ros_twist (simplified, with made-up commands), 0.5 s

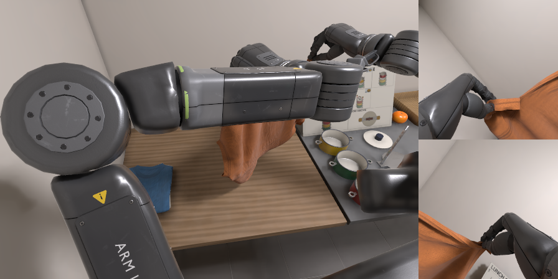R 561 -261 455, 64 11 -76, 75 14 65, 0, tips 14 39 125, 24 47 124, 6 52 126, -10 43 56, -22 42 51. L 451 0 492, 60 13 -79, -77 -16 -61, 0, tips 14 -36 125, 25 -47 125, 7 -50 126, -10 -43 56, -22 -41 51. Base. Camera 33 202 764, 69 -19 -69, -31 -95 -4

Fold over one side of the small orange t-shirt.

right_twist: {linear: {x: -0.002, y: -0.003, z: 0.000}, angular: {x: 0.00, y: 0.00, z: 0.00}}
right_gripper: {position: 0.000}
right_thumb: {thumb_x: 0.000, thumb_y: 0.000, thumb_z: 0.000}
right_index: {index_x: 0.000, index_y: 0.000, index_z: 0.000}
right_middle: {middle_x: 0.000, middle_y: 0.000, middle_z: 0.000}
right_ring: {ring_x: 0.000, ring_y: 0.000, ring_z: 0.000}
right_little: {little_x: 0.000, little_y: 0.000, little_z: 0.000}
left_twist: {linear: {x: -0.002, y: -0.003, z: 0.001}, angular: {x: 0.00, y: 0.00, z: 0.00}}
left_gripper: {position: 0.000}
left_thumb: {thumb_x: 0.000, thumb_y: 0.000, thumb_z: 0.000}
left_index: {index_x: 0.000, index_y: 0.000, index_z: 0.000}
left_middle: {middle_x: 0.000, middle_y: 0.000, middle_z: 0.000}
left_ring: {ring_x: 0.000, ring_y: 0.000, ring_z: 0.000}
left_little: {little_x: 0.000, little_y: 0.000, little_z: 0.000}
cmd_vel: {linear: {x: -0.061, y: -0.147}, angular: {z: 0.181}}
